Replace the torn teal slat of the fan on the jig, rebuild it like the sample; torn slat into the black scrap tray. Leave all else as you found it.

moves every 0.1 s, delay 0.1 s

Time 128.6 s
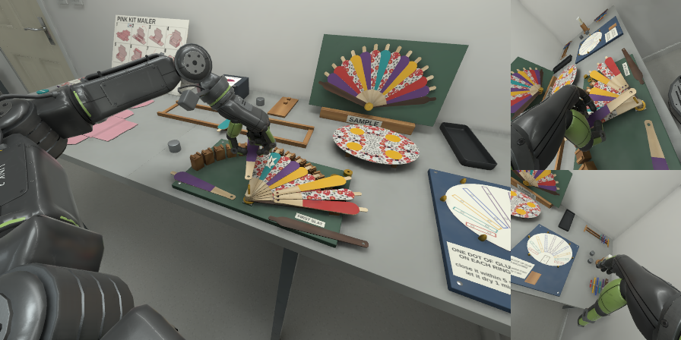C540 R638519253500600500560500580096t515488623i521606624m504606625r487607622l472604602e615520177 L498575356505600499401505511010t518471607i518437609m506457569r490459562l479460556e409543326 E535540

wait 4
L500499499
hold
hold
L509500498501509500500
L520500495501520500500
L531501493501530500500
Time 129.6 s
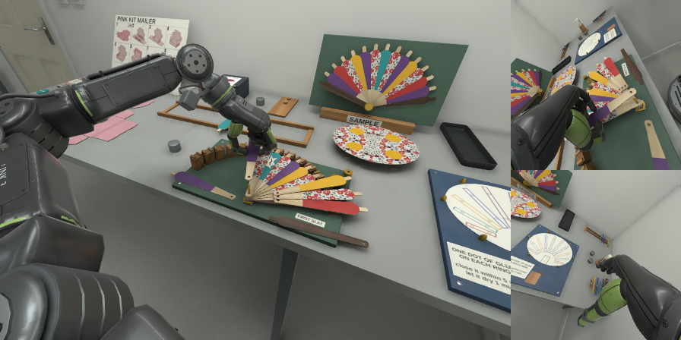C540 R638519253500600500560500580096t515488623i521606624m504606625r487607622l472604602e615520177 L501575355505600500402505520010t518471607i518437609m506457569r490459562l479460556e414542329 E535540

L538502491501537500500
L543501490501541499500e562492526
L544502490501543499500e570494522
L541507490501541499500e571499516
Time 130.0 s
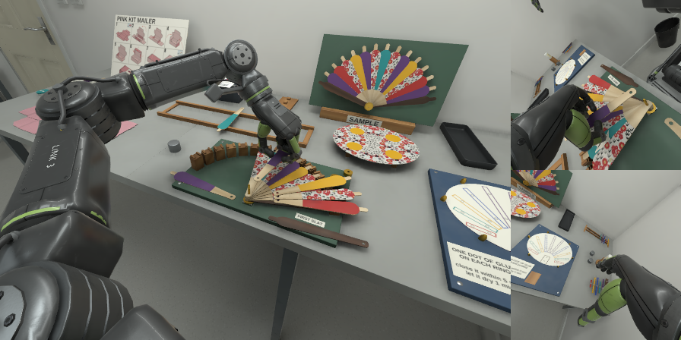C540 R638519253500600500560500580096t515488623i521606624m504606625r487607622l472604602e615519177 L518576351505600498429505570010t518471607i518437609m506457569r490459562l479460556e440538339 E535540

L535513491501536499500e564503509
L521518494501522499500e537507503
L506520497501508499500e513509502
L498517500e500508501
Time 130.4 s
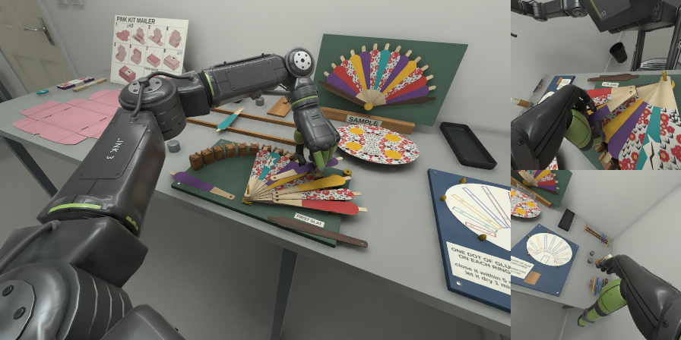C540 R638519253499600500560501580096t515488623i521606624m504606625r487607622l472604602e614520177 L530583348504600497465505593010t518471607i518437609m506457569r490459562l479460556e457541341 E535540

L498512500t499499499i500503498e500504501
L499507500t499500500i500501500e501503501
Lt500501500i500499500
Lt500504500i500496500
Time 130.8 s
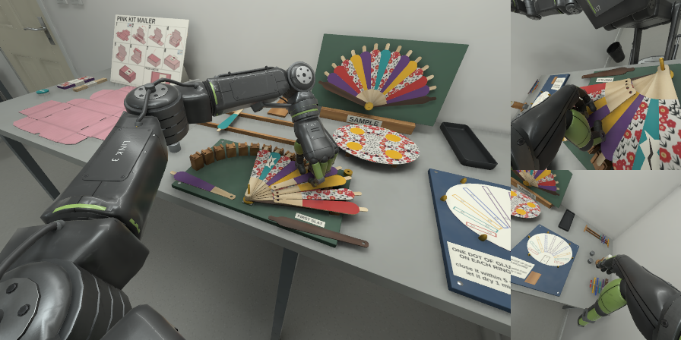C540 R638519253500600500560500580096t515488623i521606624m504606625r487607622l472604602e615519177 L530587348505600497465505594010t518471607i518437609m506457569r490459562l479460556e457542341 E535540

Lt500506500i500494500
Lt499507500i499489500m500500502r500500502l500500502
Lt499504500i498491499m500500503
Li498493499m500500504r500501503
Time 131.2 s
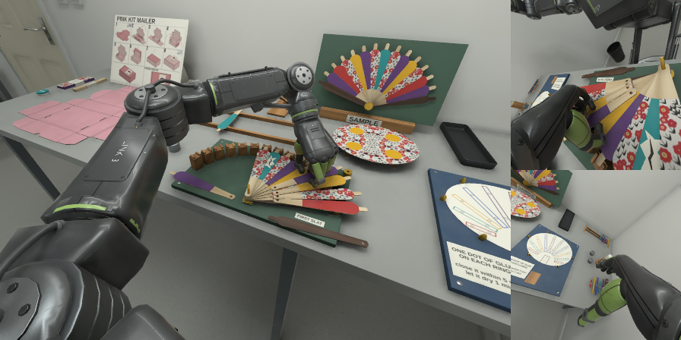C540 R638519253499600500560500580096t515488623i521606624m504606625r487607622l472604602e614519177 L530587348505600497465505594018t518477607i518431608m506457570r490459562l479460556e457542341 E535540

Li499499499r500500502l500500502
Li500502500r500500502
Lt499500499i500503500
Lm500500501l500501501
hold
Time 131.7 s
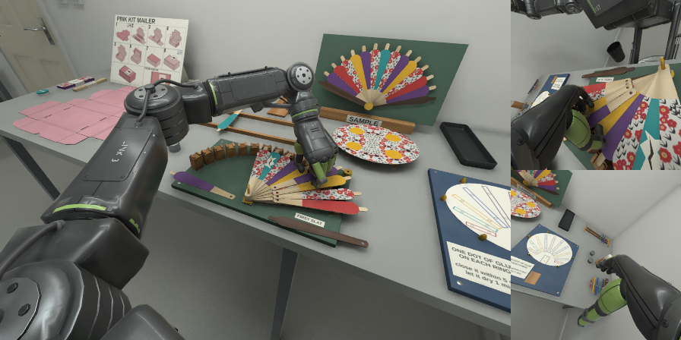C540 R638519253499600500560500580096t515488623i521606624m504606625r487607622l472604602e614519177 L530587348505600497465504594021t516479606i517428608m506457574r490459566l478461559e457542341 E535540

Li500501500
hold
Lt501500501
L498499500
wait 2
L499499499
hold
L499494499
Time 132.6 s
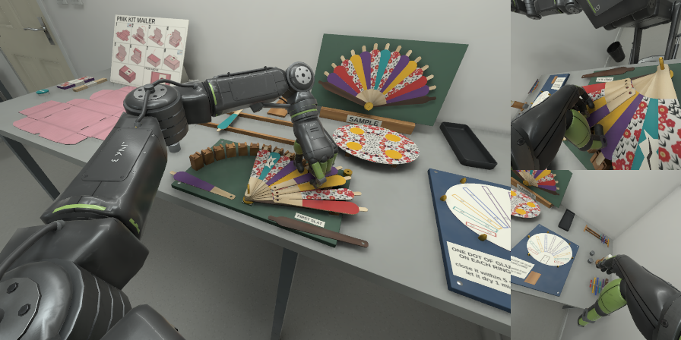C540 R638519253499600500560500580096t515488623i521606624m504606625r487607622l472604602e614519177 L530587348505600497465504594021t517479607i517428608m506457574r490459566l478461560e457543341 E535540

L499485500
L492479501500493500500
L479478504499481501500
L467483507499470501500e446494492
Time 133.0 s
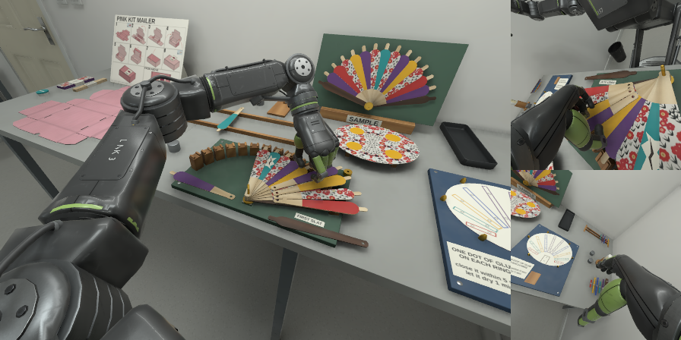C540 R638519253499600500560501580096t515488623i521606624m504606625r487607622l472604602e614519177 L529582348505600497461504592021t517479607i517428608m506457574r490459566l478461560e455541341 E535540

L459492509499463500500e435496486
L456498510499460500500
L458500509498460501500
L466503507498468501500
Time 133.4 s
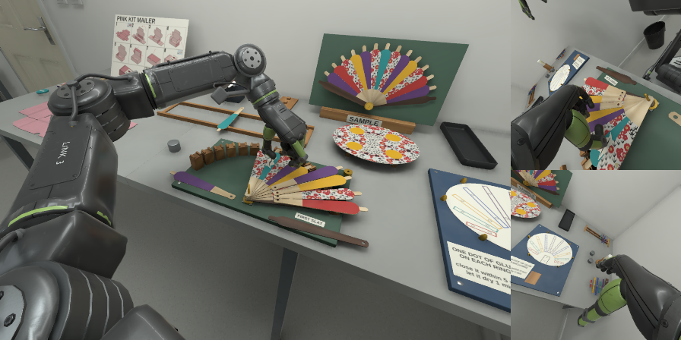C540 R638519253499600500560500580096t515488623i521606624m504606625r487607622l472604602e615519177 L513578352505600499420505560021t517479607i517428608m506457574r490459566l478461560e429539336 E535540

L478507504499479500500
L488508502500488500500
L495505501500495501500
L498502501500498501500
